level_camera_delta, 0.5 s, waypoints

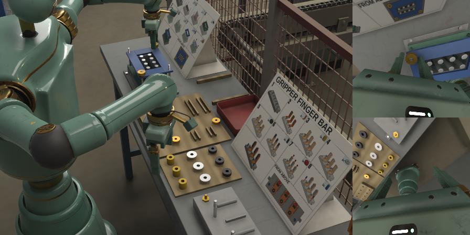R -56 822 907, -1 100 0, -26 -1 -97, 110. L -113 922 1710, 2 100 0, -13 0 -99, 37. Base. Camera 1041, -1 61 79, 100 2 0

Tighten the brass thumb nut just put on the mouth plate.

R500500500 L500500500498369501500 B500500500
